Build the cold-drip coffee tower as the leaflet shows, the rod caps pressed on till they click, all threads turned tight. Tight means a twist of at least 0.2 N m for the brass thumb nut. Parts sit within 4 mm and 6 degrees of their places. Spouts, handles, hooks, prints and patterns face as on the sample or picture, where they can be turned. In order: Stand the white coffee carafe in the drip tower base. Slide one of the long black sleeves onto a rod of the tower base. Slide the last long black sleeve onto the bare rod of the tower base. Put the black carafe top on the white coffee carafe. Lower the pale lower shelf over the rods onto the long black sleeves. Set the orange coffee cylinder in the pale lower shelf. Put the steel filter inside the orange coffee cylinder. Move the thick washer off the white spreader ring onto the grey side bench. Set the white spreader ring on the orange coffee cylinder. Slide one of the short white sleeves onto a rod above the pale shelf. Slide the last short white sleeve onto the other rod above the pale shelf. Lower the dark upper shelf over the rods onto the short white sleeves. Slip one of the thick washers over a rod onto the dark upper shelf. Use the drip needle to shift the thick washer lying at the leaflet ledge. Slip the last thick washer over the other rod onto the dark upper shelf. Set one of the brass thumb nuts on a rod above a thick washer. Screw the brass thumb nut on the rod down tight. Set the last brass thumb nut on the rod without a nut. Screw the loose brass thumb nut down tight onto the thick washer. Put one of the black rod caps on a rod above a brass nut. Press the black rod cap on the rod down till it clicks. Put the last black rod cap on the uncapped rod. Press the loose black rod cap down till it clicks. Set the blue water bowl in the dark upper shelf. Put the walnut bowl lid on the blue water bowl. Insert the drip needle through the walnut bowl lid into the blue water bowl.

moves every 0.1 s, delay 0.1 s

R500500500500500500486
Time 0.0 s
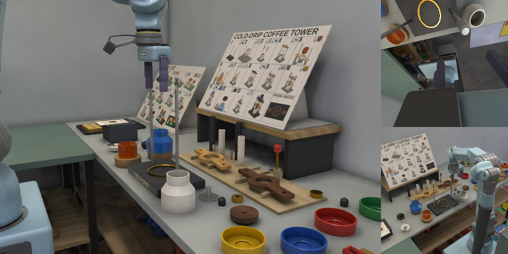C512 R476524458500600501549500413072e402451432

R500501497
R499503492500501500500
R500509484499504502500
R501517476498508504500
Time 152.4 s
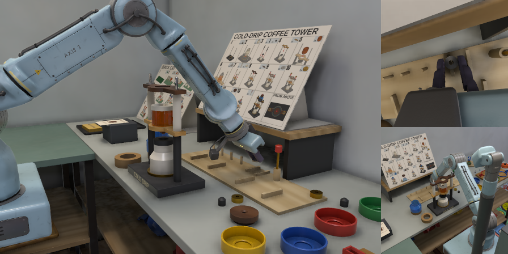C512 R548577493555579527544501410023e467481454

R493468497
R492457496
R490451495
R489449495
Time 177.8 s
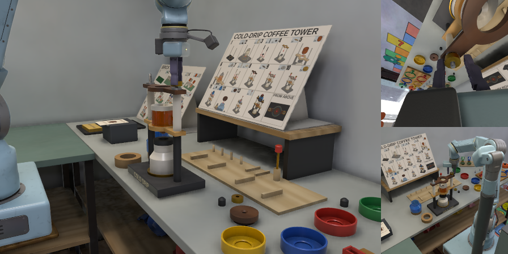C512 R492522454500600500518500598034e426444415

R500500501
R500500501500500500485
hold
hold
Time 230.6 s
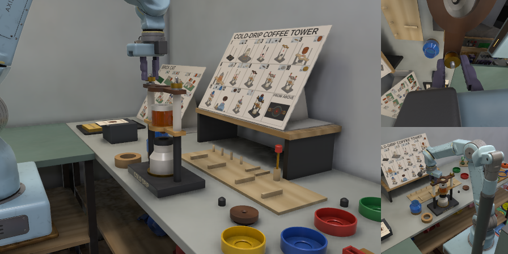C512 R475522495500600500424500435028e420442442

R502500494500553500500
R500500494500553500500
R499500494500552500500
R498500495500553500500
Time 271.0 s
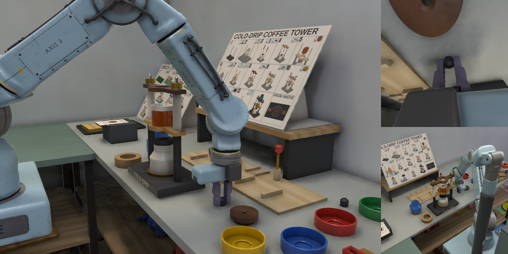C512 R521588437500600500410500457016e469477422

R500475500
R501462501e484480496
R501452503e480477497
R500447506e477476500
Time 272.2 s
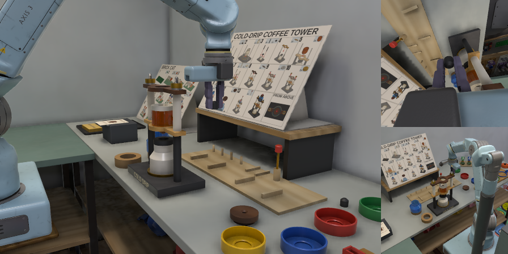C512 R516533454500600500410500456016e445454429

R472470538e478487511
R469475538
R467479537
R463482538
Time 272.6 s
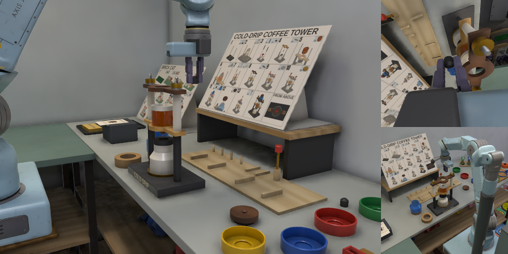C512 R501519473500600500410500457016e432446435

R460485537
R460488535
R460492532
R461496528
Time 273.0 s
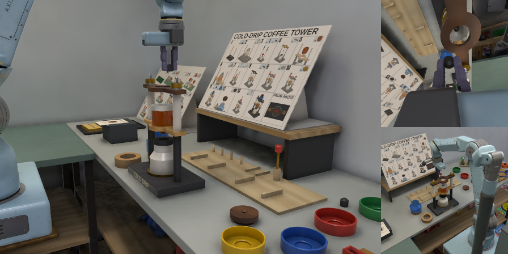C512 R484514488500600500410500456016e422442440

R470500520
R481502513
R490502506
R496501502
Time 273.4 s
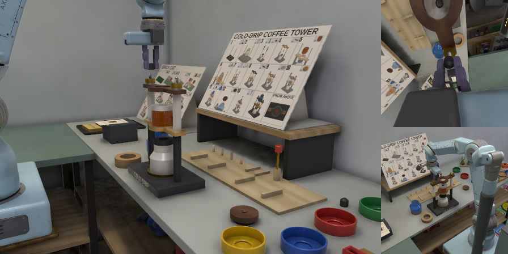C512 R474514494500600500410500456016e417441441

hold
hold
R501503500
R501505499
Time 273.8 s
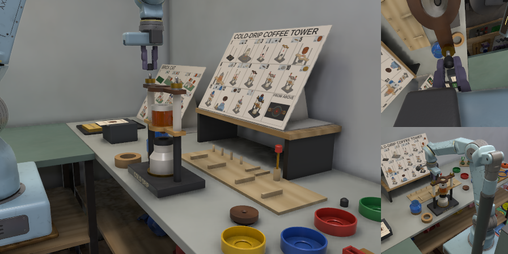C512 R474515494500600500410500456016e417441441

R500505499
R500504500
R500504500
R500504500
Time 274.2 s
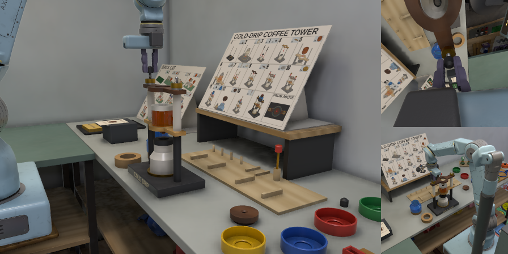C512 R474517494500600500410500456016e417441441

R500503500
R500504500
R500504500
hold
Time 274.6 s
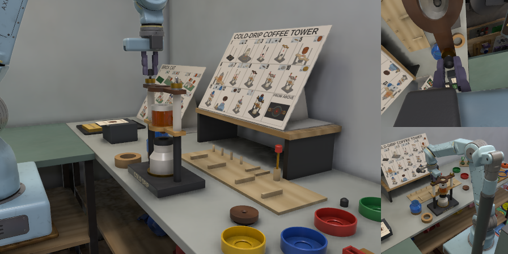C512 R474519494500600500410500456016e418441441

R500501500
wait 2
R500500500500500500510
R500500500500500500507
hold
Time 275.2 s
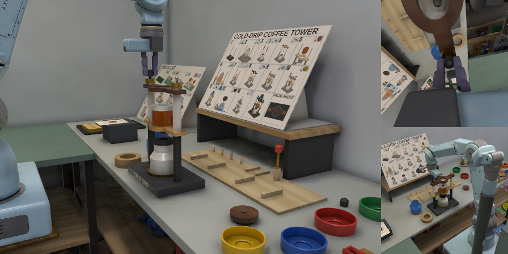C512 R474519494500600500410500456018e418441441

hold
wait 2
R501500501
hold
R501498500
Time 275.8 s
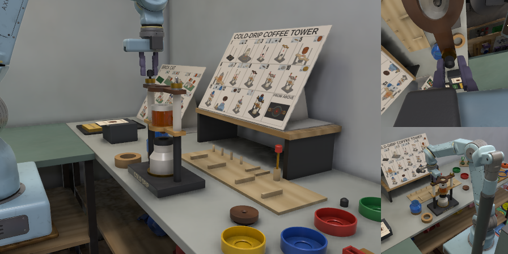C512 R474519494500600500410500456023e418441442

R501494500
R500490500
R499487500
R496488498
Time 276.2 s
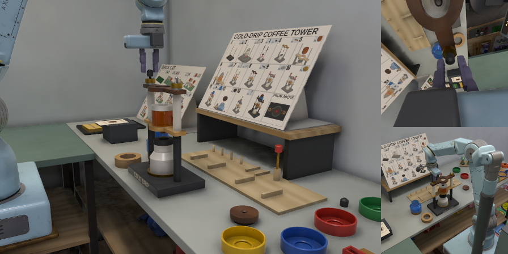C512 R474515494500600500410500456023e417441441

R492494495500501500500
R492499495
R495503497
R498506499
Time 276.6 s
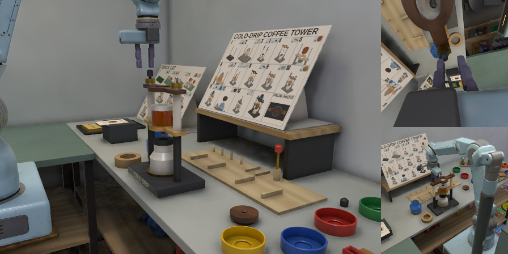C512 R471514493500600500410500457023e414440440

R499508500
R500508500
R500512500
R500515500500500501500
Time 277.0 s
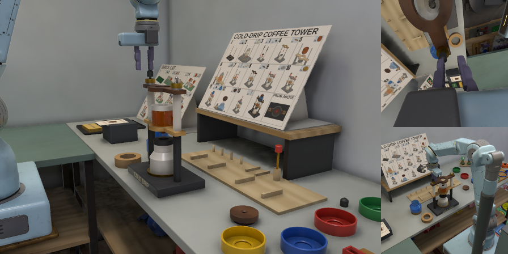C512 R471515493501600501410501457023e414440440

R500518500
R500520500
hold
hold
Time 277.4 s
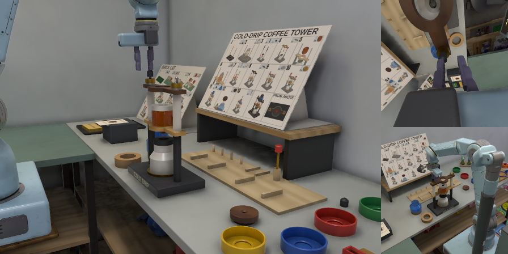C512 R471515493502600502410503457023e414439440

R500513500
R500506500
R501497499
R505489497
R516488491499498500500e509501496
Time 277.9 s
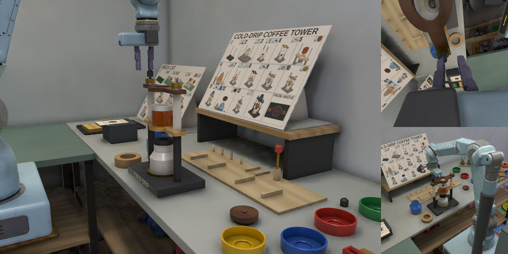C512 R472514492500600501410500457023e414440440

R529495484498496499500
R540505479497492499500
R545512476495487497500
R547517474494484496500
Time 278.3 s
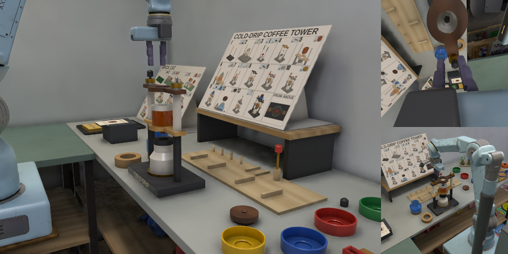C512 R485513485502600497414500449023e423443439

R548520474494484496500
R547523476495484495500
R545525477495484494500
R544526478495484494500
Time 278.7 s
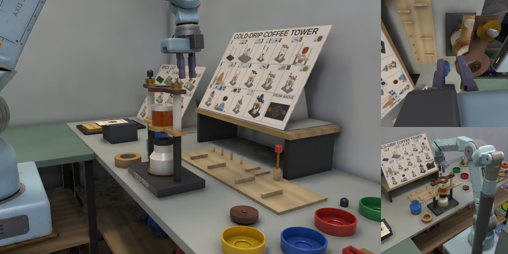C512 R503521475509599491427500432023e433447438

R545528478496484494500e530518493
R544529479496484494500e529519491
R542530480496484494500e528520492
R542531482497484493500
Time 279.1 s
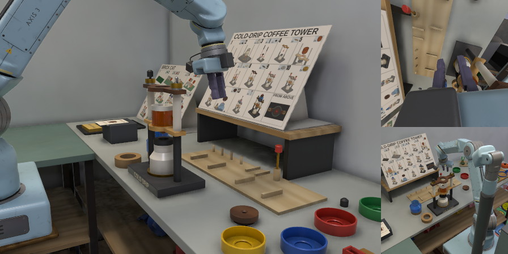C512 R525534465521597487448500415023e449457435

R543532482498484493500
R542532482498483493500
R541533482498483492500
R542533482498484492500
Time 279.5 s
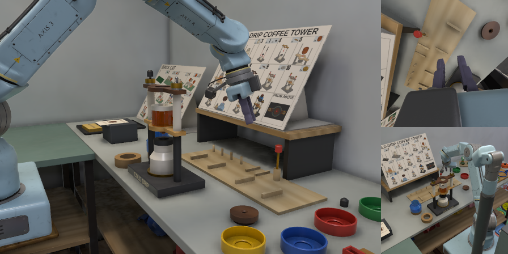C512 R543548457533594490471500404023e461467430

R543534482499484492500
R542533483500484492500
R542532483500484492500
R543531483500485493500
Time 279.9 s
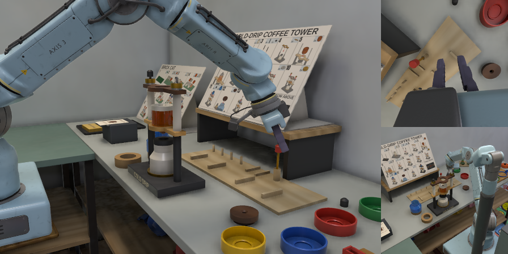C512 R559561450543590497492500400023e470478425

R542529483501488494500
R539526483501493496500
R535523484
R526517488
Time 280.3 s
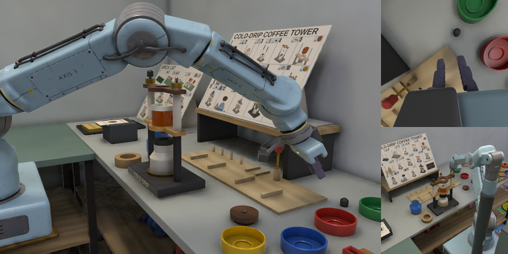C512 R577574442550587505510501400023e480498417

R517511492
R508504497500500499500
hold
hold
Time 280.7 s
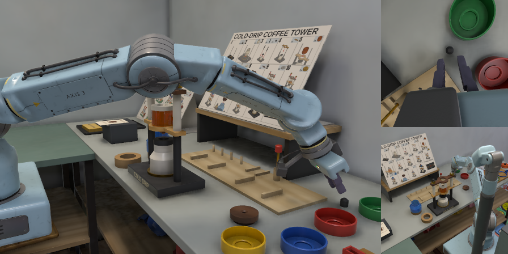C512 R586579438550586506510500401023e484510418

hold
R502503500
R505507500
R508513501
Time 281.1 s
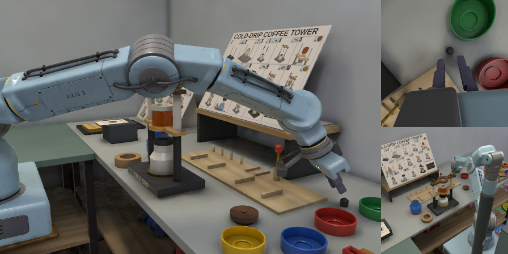C512 R586580438550586505510500401023e485512418

R509517502
R509515501
R508512499
R505508498
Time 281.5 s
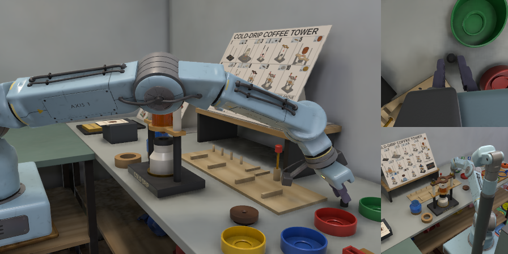C512 R589585438550586506510501401023e487520421

R503506498
hold
hold
hold
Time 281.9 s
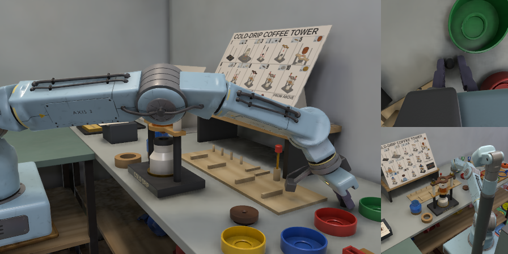C512 R591588438550586506510501401023e487524421

R500500500500500500486
hold
hold
hold
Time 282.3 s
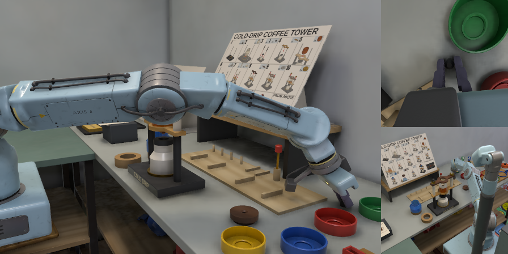C512 R591588438550586506510501401017e487524421

hold
hold
R498497500
R495492499
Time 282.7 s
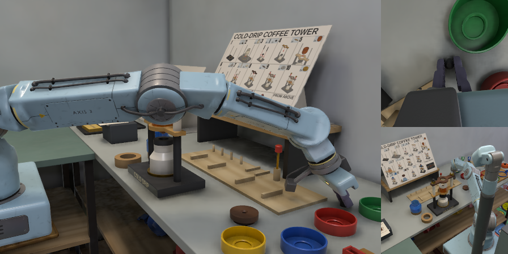C512 R591588438550586506510501401016e487524421

R489482500e494473487
R480473502e489457484
R472465505
R466463509
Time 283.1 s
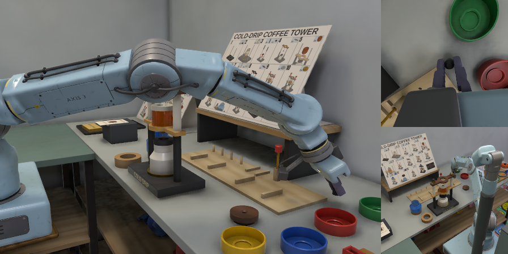C512 R583577438551586505510500400016e483506416

R463462512
R463463513501501500500
R463463514501502500500
R463462515500503501500
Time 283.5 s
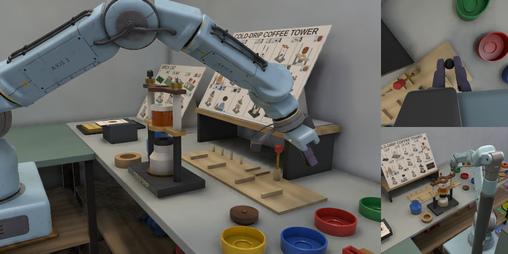C512 R569563443551586505509501400016e475487416

R465462516500503501500
R465461516500502501500
R466460515500502501500
R467459515500503500500e468468506
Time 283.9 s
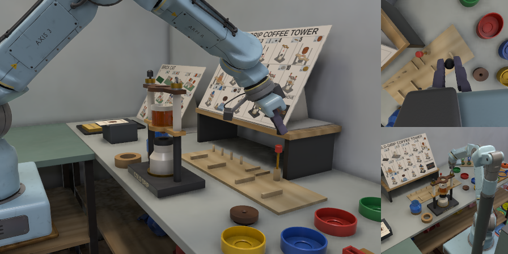C512 R551544450551586503504501400016e458464421

R468458515500503500500
R469458513500502501500
R468459512500502501500
R465460511500502500500
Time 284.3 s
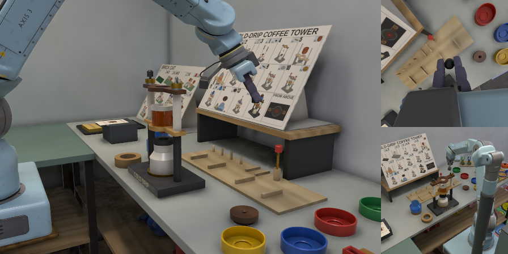C512 R539528455551586501501501400016e447455422

R460465509500502500500
R454473506500503500500
R451483503500503501500
R448491502500502501500
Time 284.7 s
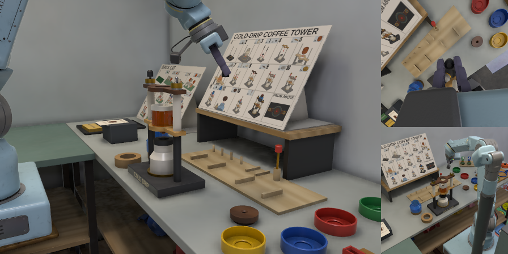C512 R517514459551586499496501400016e423442426

R450497502500502500500
R454500503500502500500
R463501502500502501500
R475501501
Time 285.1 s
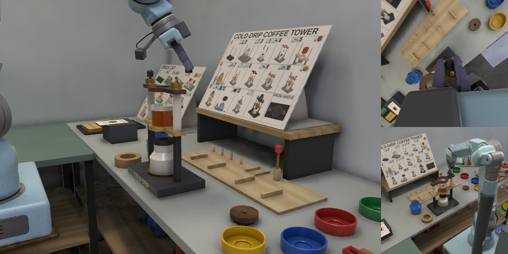C512 R498513459551586497493501400016e404437430

R486501501
hold
R499500500
hold
hold
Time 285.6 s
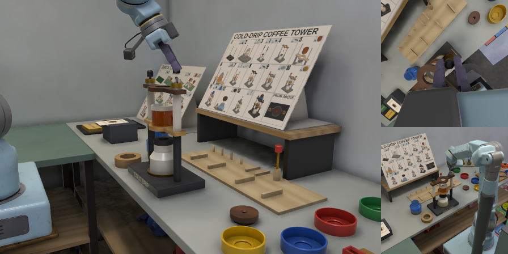C512 R494514460551586497493501400016e400436430

R500503500
R500505500499500500500
R500505501
R500504501
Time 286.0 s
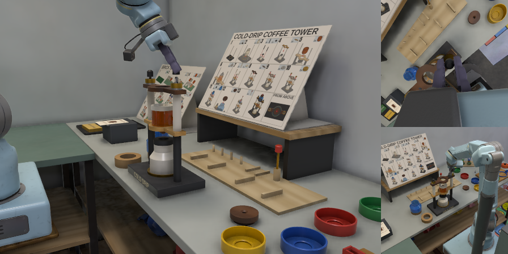C512 R494515460551586497493500400016e401436430

R500504500
R500504500
R500504500
R500504500
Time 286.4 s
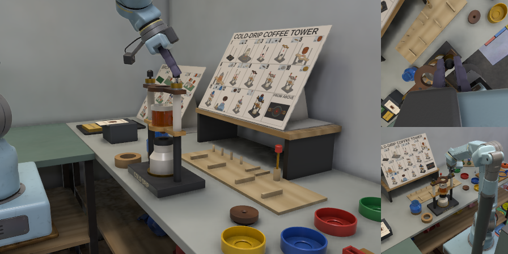C512 R494517460551586497493500400016e402436430

R500503500
R500502500
R500501500
hold
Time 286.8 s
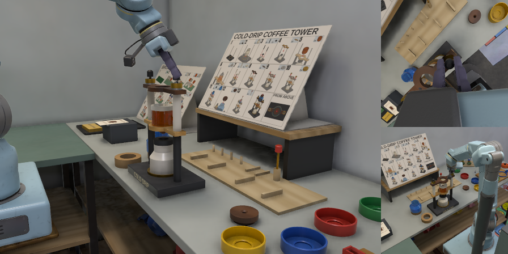C512 R494518460551586497493500400016e403437430

hold
R500500500500500500540
R500500500500500500540
R500500500500500500540
R500500500500500500538
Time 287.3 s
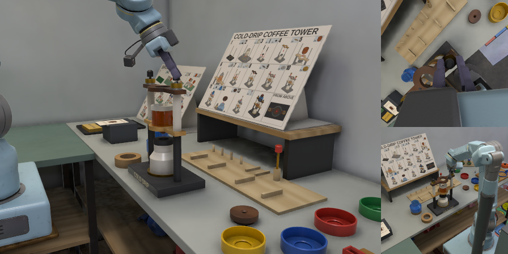C512 R494518460551586497493500400033e403437430

hold
hold
hold
hold
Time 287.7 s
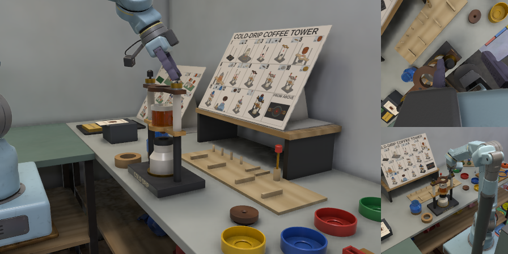C512 R494518460551586497493500400064e403437430

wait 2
R500500501
hold
R500498501
R500494501
R500491499500500502500
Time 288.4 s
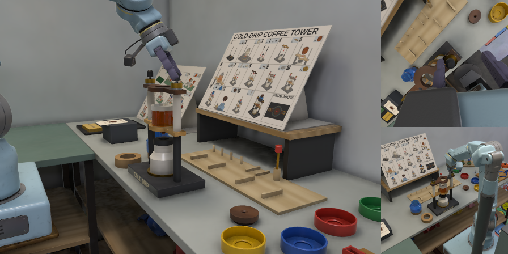C512 R494517460551586497493500400064e403437430

R500488498501500506500
R500490497501501511500
R499496497501501514500
R499500497501500517500
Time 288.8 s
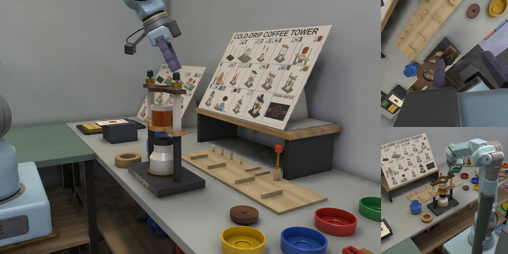C512 R494513459538593497492500400064e405437429

R498501496502500519500
R498501496502500519500e527506489
R498501496501500517500
R499502496501500515500
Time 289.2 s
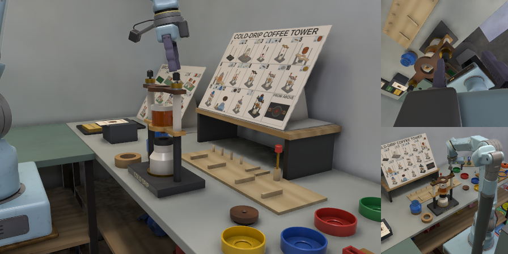C512 R493513458514599500492501400064e413439427

R499504498501500511500
R499506499501500507500
R499507499
R500508500
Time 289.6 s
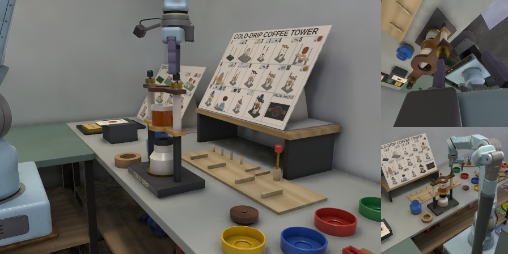C512 R492515457500600501492501400064e421441424

R500511500
R500515500
R500518500
R500520500
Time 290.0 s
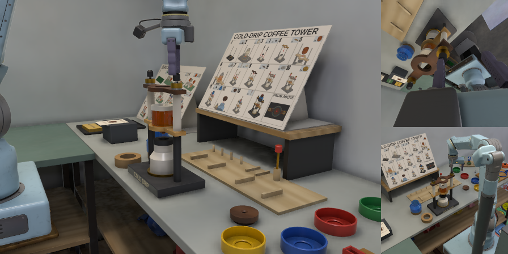C512 R492515457501600501492502400064e421441424

hold
hold
R500514500
R500507500
R500496502
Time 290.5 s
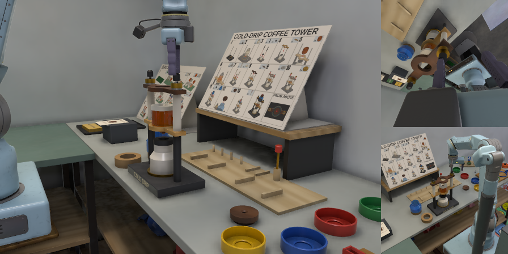C512 R492515457501600502492502400064e421441424

R502487506
R506481519
R509485533
R510493545
